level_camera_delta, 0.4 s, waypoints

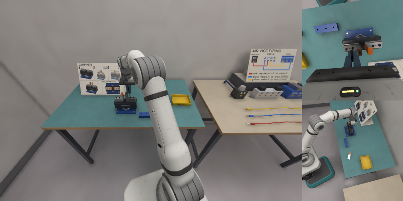R -163 488 655, 0 100 0, -100 0 3, 4. Base. Head -17 41. Camera 669, 0 66 75, 100 0 0

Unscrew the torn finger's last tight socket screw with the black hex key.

R502501500500403500496 B500500500 E500500
